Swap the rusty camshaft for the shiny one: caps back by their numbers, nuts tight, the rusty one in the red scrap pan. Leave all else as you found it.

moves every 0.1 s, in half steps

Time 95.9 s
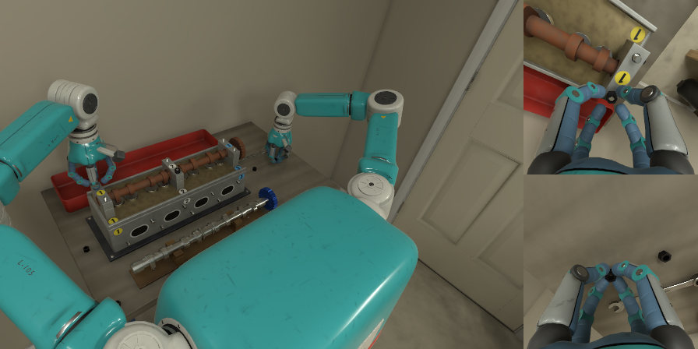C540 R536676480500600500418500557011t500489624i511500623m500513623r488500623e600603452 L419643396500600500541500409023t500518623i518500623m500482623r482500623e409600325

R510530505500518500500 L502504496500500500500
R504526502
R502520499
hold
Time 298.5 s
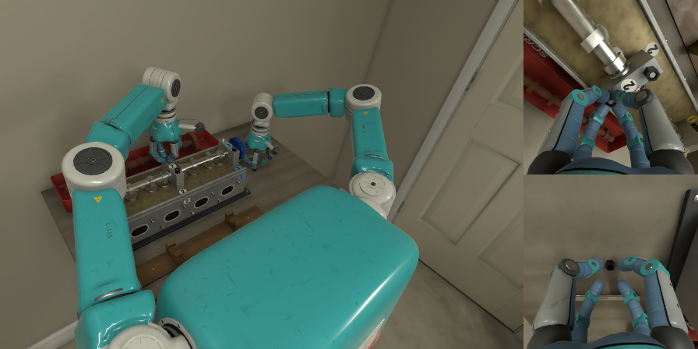C540 R517676472500600500401500514029t500479623i521500623m500521623r479500623e585603456 L455644426500600500569500428007t500510622i511500622m500490622r490500622e442601356

L502498499500544500500
L503498500500534500500
L503498500500524500500
L502498499500518500500
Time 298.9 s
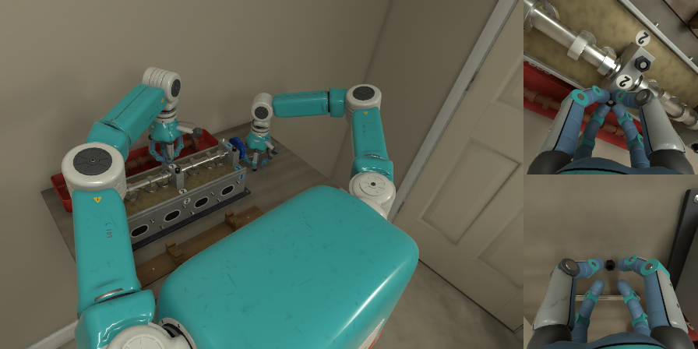C540 R517676472500600500401500514029t500479623i521500623m500521623r479500623e585603456 L455644426500600500549500413007t500511622i511500622m500490622r490500622e442601356

L502498499500498500500
hold
hold
hold
hold
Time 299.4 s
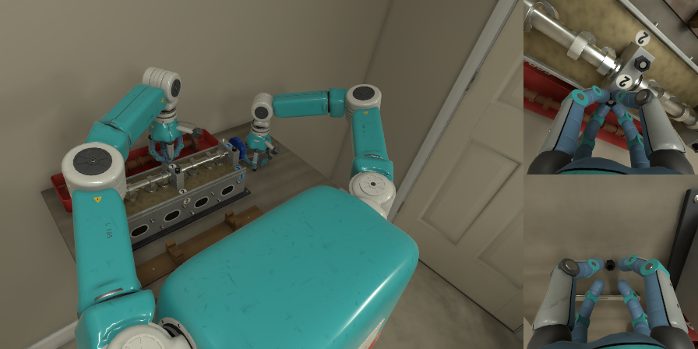C540 R517676472500600500401500514029t500479623i521500623m500521623r479500623e585603456 L455644426500600500550500413007t500511622i511500622m500490622r490500622e442601356

R502506499500488500500t500503500i498500500m500498500r502500500 L502496499t500481487i475501481m500527480r526501480
R503514500500476500500t500506500i496500500m500496500r505500500 L502494499t500492495i488500493m500512493r512500493
R501520502500476500500i496500500m500496500 Lt500501500i501500500m500499500r499500500
R500520500500482500500t500506500i495500500m500495500r505500500 L502488499t500502500i502500500m500498500r498500500
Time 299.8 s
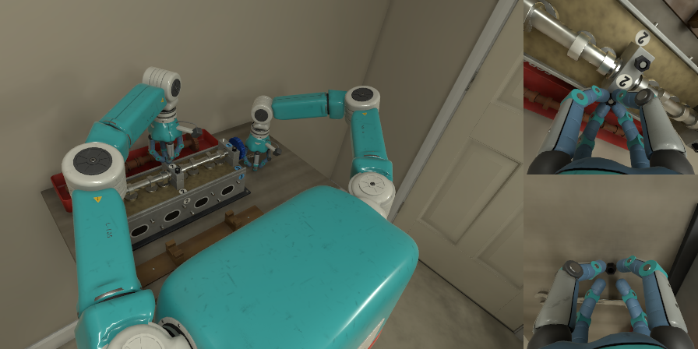C540 R517679472500600500400500501021t500484623i518500623m500518623r482500623e585605456 L455643426500600500550500413009t500512622i512500622m500489623r489500623e442601356

R502516499500490500500t500506500i495500500m500495500r505500500 L498464494500500500500t500503500i503500500m500497500r498500500
R503510497t500506500i495500500m500495500r505500500 L491444487500490500500t500503499i503500499m500497499r497500499
Rt500506500i495500500m500495500r505500500 L477456467501458502500t500507500i507500500m500492500r492500500
R502500499t500506500i495500500m500495500r506500500 L460480447500424500500i506500501m500492500r492500500
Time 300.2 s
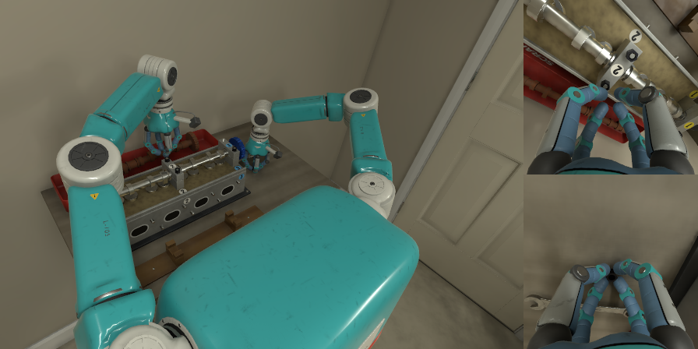C540 R518682472500600500400500497011t500490624i513500623m500514624r487500624e585606456 L453635423499600500561501421018t500516622i515500622m500485622r485500622e440597353

Rt500500499i497500500m500500499r506500500 L447496435502406499500t500505501i505500502
Rt500504497i495500497m500494497r505500497 L445500434502402499500i503500501
Rt500506496i492500495m500491495r507500495 L447502432500402500500
L446500431500402500500
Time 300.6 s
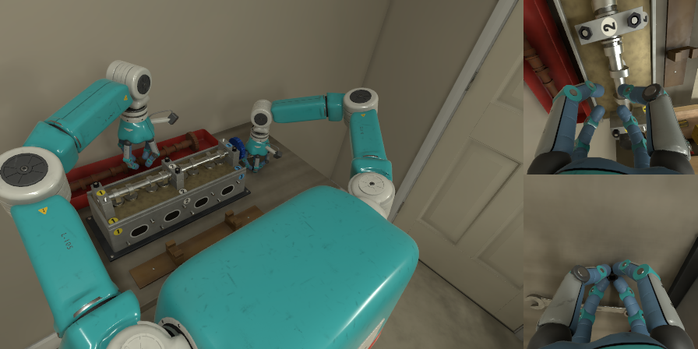C540 R517682472500600500400500497010t500491623i512500623m500514623r489500623e585606456 L441636409499600500598501479028t500521623i520500623m500479623r480500623e423596340

Ri493500497 L446500431502402499500i501500500
R500494497i494500497m500492497r506500497 L446500431502402499500
R500474497 L447500432500404500500
R499450498501498502500 L447500432500404500500
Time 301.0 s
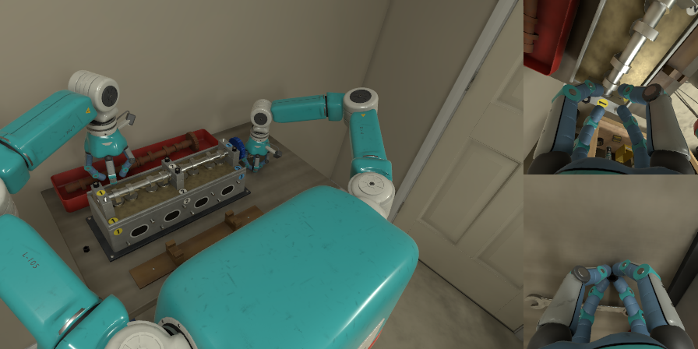C540 R517680472500600500400500497009t500491623i512500623m500514624r489500623e585605456 L429636395499600500587500549029t500521623i521500623m500479623r479500623e411595325

R497428497501488502500 L447502429500402500500e467488425
R493414492500476500500 L448510431500404500500
R491408492500470500500 L452540438500412500500
R489410494500468500500e492464491 L458578449502426499500
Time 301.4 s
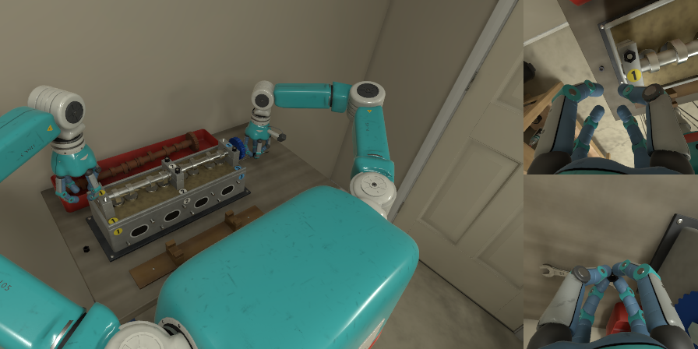C540 R516663471500600500402500482009t500492623i512500623m500514624r489500623e586600455 L417640381499600500535500594029t500521623i521500623m500479623r479500623e404594310

R484414490500458500500 L473604465500452500500
R480420486500446500500 L487612482500476500500
R477436486500434500500 L498608494
R473452484500426500500 L500594500500498500500
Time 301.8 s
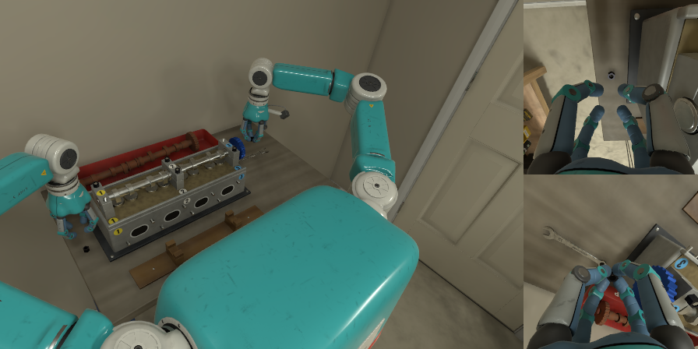C540 R511647469500600500416500446009t500492623i512500623m500514624r489500623e583594453 L413664376500600500512500599029t500521623i521500623m500479623r479500623e400604305

R472460482500422500500 L500570500
R473464484500422500500e469490498 L502542499
R473468484502422499500e470490496 L502518499
R472472482502422499500e469496498
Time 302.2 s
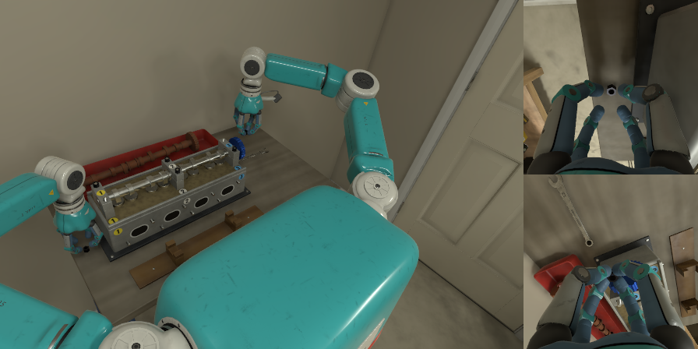C540 R505640466500600500459500409009t500492623i512500623m500514624r489500623e576592453 L413675376500600500512500599029t500521623i521500623m500479623r479500623e399610306

R472480482500422500500t500504498i494501497m500491495r506501497e470500499
R472486482500422500500i494501497r506501497e470502499
R472492482500422500500i494501497r506501497e470504499
R472494482500422500500i494501497r506501497e470506499
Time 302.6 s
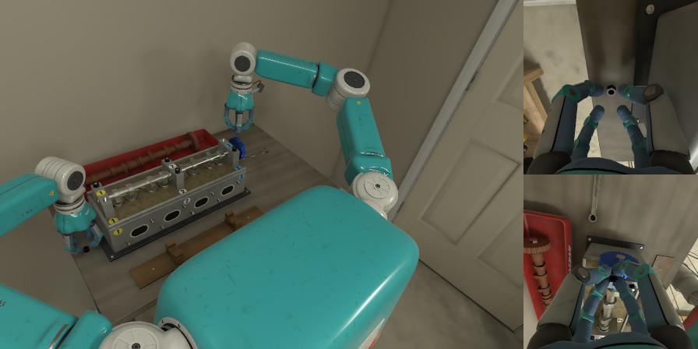C540 R498637462500600500516500401009t500491623i512500623m500514623r489500623e570593453 L413675376500600500512500599029t500521623i521500623m500479623r479500623e399610306

R473494484500424500500i494501497r506501497e472504498
R473494484500424500500i494501497r506501497e472506498
R474494485500430500500i494501497r506502497e475508498
R478496487500440500500i493502497r506502497e477506498
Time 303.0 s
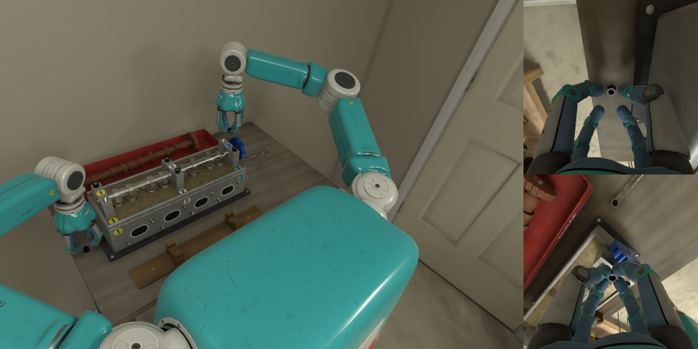C540 R492636459500600500566500425009t500491623i512500623m500514623r489500623e564594452 L413675376500600500512500599029t500521623i521500623m500479623r479500623e399610306

R484500490500454500500i493502497r506502497e485504497
R489502491498468501500i493502497r506502497 Le501494502
R495502494498484501500i493502497r506502497
Rt500503498i493502496r506502497
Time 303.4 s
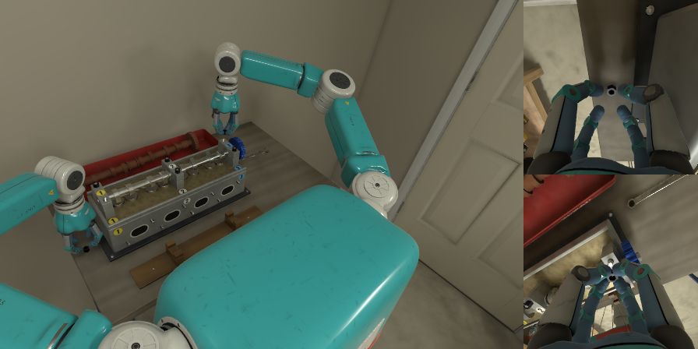C540 R489637457500600499583500444009t500491623i512500623m500514623r489500623e561594452 L413675376500600500512500599029t500521623i521500623m500479623r479500623e399609306

Ri493502496r506502497
Ri493502496r506502497
Ri494502497r506502497 L502498499500502500500t500496500i496500500m500503500r503500500
Ri494502497r506502497 L502506499500510500500t500495500i495500500m500504500r504500500
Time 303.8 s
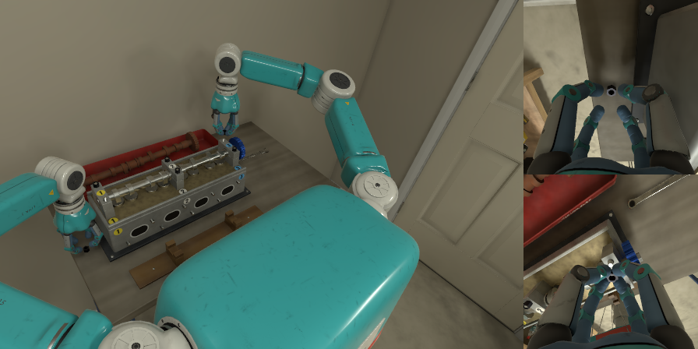C540 R489637457500600499582500443009t500491623i512500623m500514623r489500623e561594452 L413675376500600500512500599028t500520623i521500623m500479623r480500623e399609306

Ri494502497r506502497 L503514500500516500500t500495500
Ri494502497r506502497 L504520499500516500500t500495500i495500500m500504500r504500500
Ri493502497r506502497 L503520497500514500500t500495500i495500500m500504500r504500500
Ri493502497r506502497 L502516499t500495500i495500500m500504500r504500500
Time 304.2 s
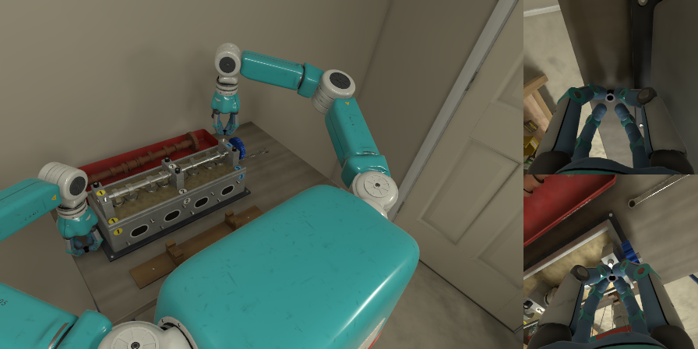C540 R489637457500600499582500443009t500491623i512500623m500514623r489500623e561594452 L414679376500600500523500597017t500514623i515500623m500484623r484500623e399611306

Ri493502497r506502497 L502510499t500495500i495500500m500504500r504500500
Ri493502497r506502497 L502504499t500495500i495500500m500504500r504500500
Rt500503499i493502497r506502497 L502502499t500498500m500499500r504500500
Ri493502497r506502497 Lt500497498i495500498m500504498r504500498
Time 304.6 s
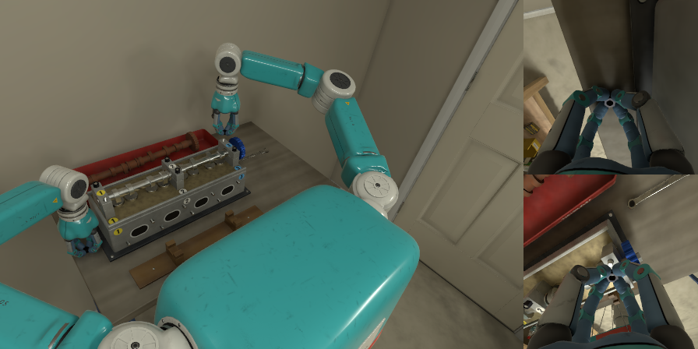C540 R489637457500600499582500443009t500491623i512500623m500514623r489500623e561594452 L414681376500600500524500597011t500510624i512500624m500486624r487500624e399612307

Ri493502497r506502497 Lt500496497i493500496m500508496r507500496
Ri493502496r506502497
Ri493502496r506502497 Lr506500497
Ri493502496r506502497 Lm500506497
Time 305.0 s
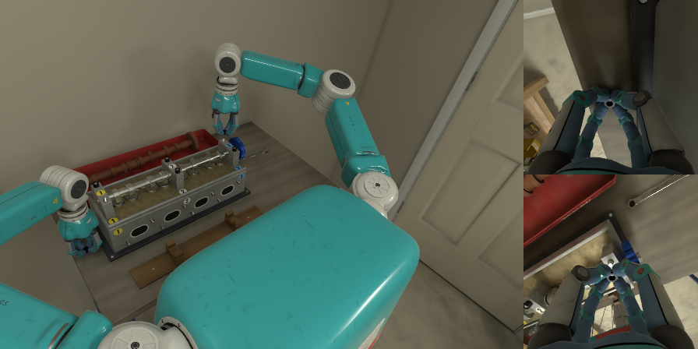C540 R489637457500600499582500443009t500491623i512500623m500514623r489500623e561594452 L414681376500600500524500597010t500509623i511500623m500486623r488500623e399612307

Ri493502497r506502497 L502496499
Ri493502497r506502497 L502474499
Ri493502497r506502497 L502448499
Ri493502496r506502497 L502424499
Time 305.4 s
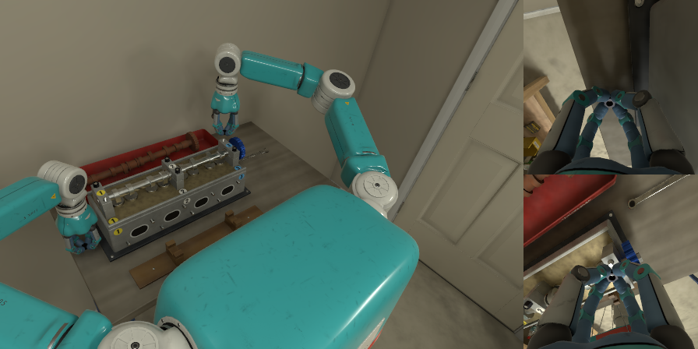C540 R489637457500600499582500443009t500491623i512500623m500514623r489500623e561594452 L414676376500600500524500597010t500509623i511500623m500486623r488500623e399610306

Ri493502496r506502497 L502412499
Ri493502496r506502497 L502406499
Ri494502497r506502497 L502406499500498500500
Ri494502497r506502497 L506416500500488500500
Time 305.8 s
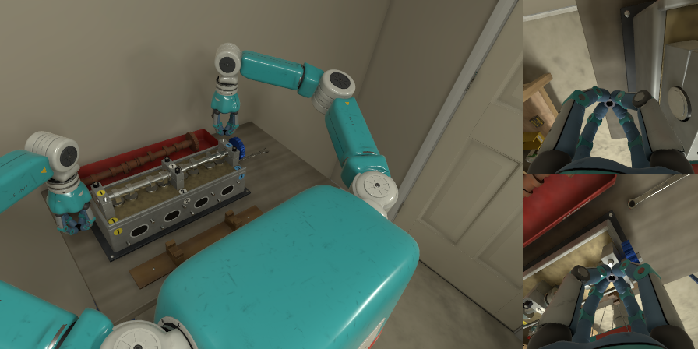C540 R489637457500600499582500443009t500491623i512500622m500514623r489500623e561594452 L414657376500600500524500597010t500509623i511500623m500486623r488500623e401602305

Ri493502497r506502497 L511430504500474500500
Ri493502497r506502497 L512448505500452500500e512468508
Ri493502497r506502497 L511460506500432500500e512470508
Ri493502497r506502497 L514468507500422500500
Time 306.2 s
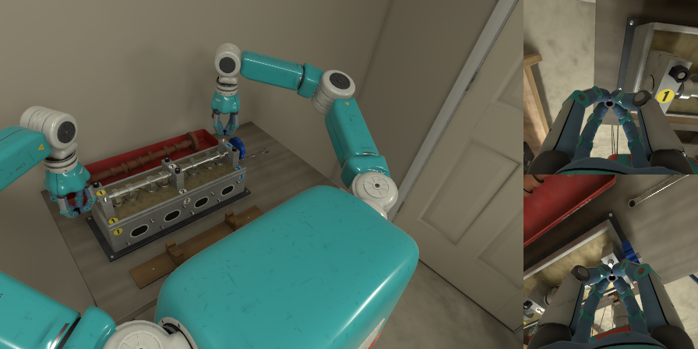C540 R489637457500600499582500443009t500491623i512500623m500513623r489500623e561595452 L416646378500600500490500600010t500509623i511500623m500486623r488500623e403595306

Ri493502497r506502497 L518470508500420500500
Ri493502497r506502497 L518472508500420500500
Ri493502497r506502497 L516472510500420500500
Ri493502496r506502497 L515478508500420500500
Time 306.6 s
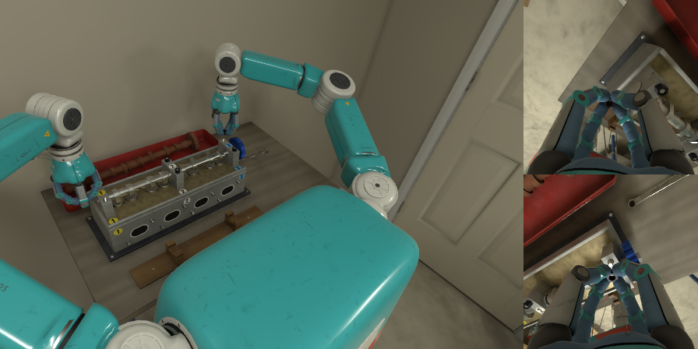C540 R489637457500600499582500443009t500491623i512500623m500513623r489500623e561594452 L419640380500600500436501577010t500509623i511500623m500486623r488500623e405590308

Ri493502496r506502497 L518482508500420500500i494499497m500507497r506499497
Ri493502496m501491496r506502497 L518486508501420502500e513478510
Ri494502497r506502497 L518490508501420502500i494499497r506499497e514478507
Ri494502497r506502497 L518492508502420499500t500497499i494499497r506499497e512482508
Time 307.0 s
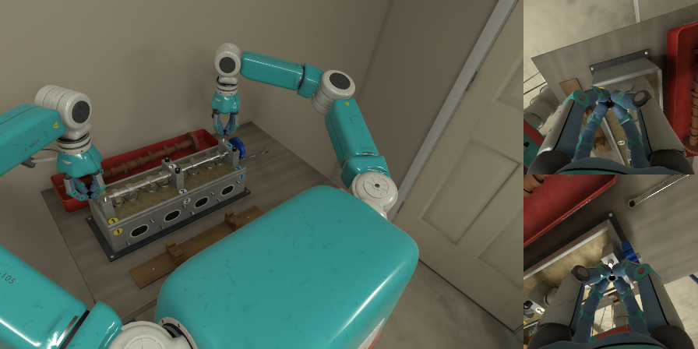C540 R489637457500600499582500443009t500491623i512500622m500513623r489500623e561595452 L423638382500600500404500528010t500509623i511500623m500486623r488500623e408586310

Ri494502497r506502497 L515492508502420499500i494499497r506499497
Ri493502497m501491496r506502497 L516492510500418500500i494499497r506499497
Ri493502497m501491496r506502497 L518492508500420500500i494499497r506499497
Ri493502497m501491496r506502497 L517492507500426500500t500497498i494499497r506499497
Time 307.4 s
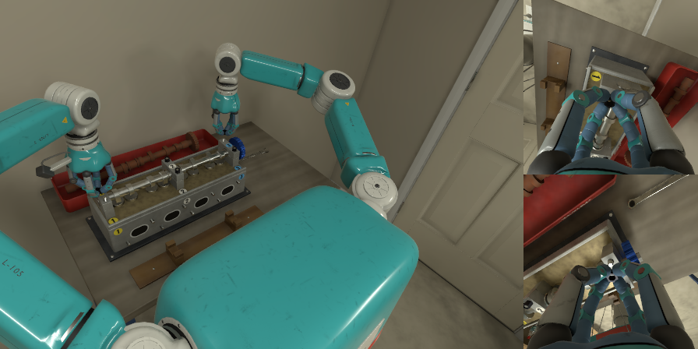C540 R489637457500600499582500443009t500491623i512500623m500513623r489500623e561595452 L426636384500600500405500469010t500509623i511500623m500486623r488500623e411583313

Ri493502497m501491496r506502497 L515492505500432500500i494499497r506499497
Ri493502497m501491496r506502497 L512498505500446500500i494499497r506499497
Ri493502497m501491496r506502497 L508502503500464500500i494499497r506499497
Ri493502497m501491496r506502497 L504500502500482500500i494498497r506498497
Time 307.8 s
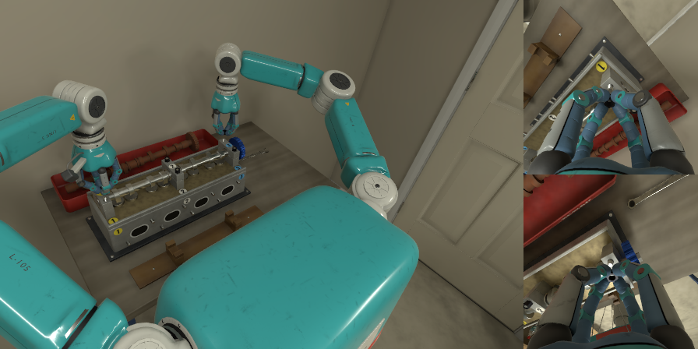C540 R489637457500600499582500443009t500491623i512500623m500513623r489500623e561595452 L428636385500600500425500434010t500510623i511500623m500486623r488500623e413581314

Ri493502497m501491496r506502497 Li494498497r506498497
Ri493502497m501491496r506502497 L502498499i494498497r506498497
Ri493502496m501491496r506502497 Li494498497r506498497
R502498499t500505497i491502495m501488494r508502496 Lt500496498i492498496m500509496r508498496
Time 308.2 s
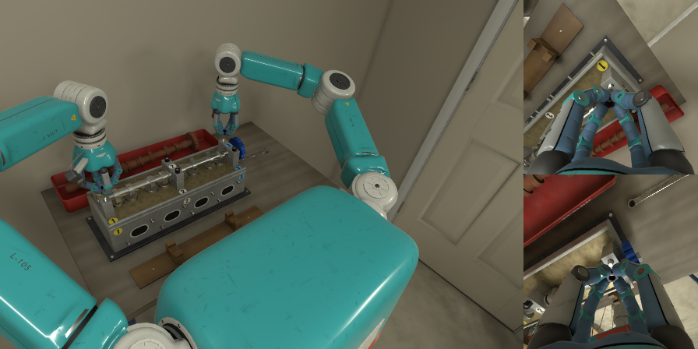C540 R489637457500600499582500443009t500491623i512500623m500513623r489500623e561595452 L428637385500600499426500432010t500510623i511500623m500486623r488500623e413580315

R500504500t500509495i487503492m501484491r513503493 L500504497t500492496i487498493m500514493r513498493
R499512498t500510495i486503492m501483490r514503492 L500512494i486498492m500515492r514498492
R497516497i486503492m501482490r514503492 L500518494t500492495i486498492r514498492
R499516498t500508496i487503493m501483491r514503492 L500516497i486498492r513498492
